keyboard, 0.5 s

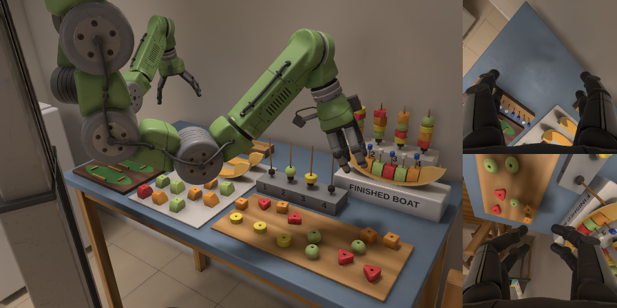R 235 393 761, 37 92 -11, 28 0 96, 37, tips 18 -26 146, 18 26 146, -18 26 146, -18 -26 146. L -228 408 1408, 8 98 19, 99 -10 7, 126, tips 18 74 147, 18 -74 147, -18 -74 147, -18 74 147. Base. Camera 583, -3 43 90, 100 8 0

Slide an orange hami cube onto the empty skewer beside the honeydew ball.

R> d50 f63 s39 e18
